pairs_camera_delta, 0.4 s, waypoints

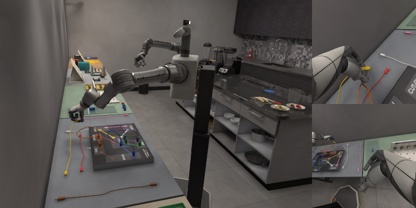R -132 -334 2098, 27 90 -35, -96 29 -1, 14, tips 16 29 122, 18 72 124, 7 47 81, -11 44 71. L -512 117 1534, -7 90 43, 99 9 -4, 0, tips 18 -41 122, 19 -64 123, 7 -48 68, -11 -46 60. Base. Camera 759, 4 -95 -32

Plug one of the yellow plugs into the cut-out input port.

R: position x=+0 y=+0 z=-1 rotation rx=+0.0 ry=+0.2 rz=+0.1 grip=+1 thumb thumb_x=+0 thumb_y=+0 thumb_z=+0 index index_x=+0 index_y=+1 index_z=+0 middle middle_x=+0 middle_y=+0 middle_z=+0 ring ring_x=+0 ring_y=+1 ring_z=+0 | L: position x=+46 y=-19 z=+40 rotation rx=-27.7 ry=+11.6 rz=+10.6 grip=+1 thumb thumb_x=+4 thumb_y=-32 thumb_z=-18 index index_x=+7 index_y=+30 index_z=-21 middle middle_x=+0 middle_y=+1 middle_z=+1 ring ring_x=+0 ring_y=+1 ring_z=+1 | base forward=+0 left=+0 turn_left=+0.0
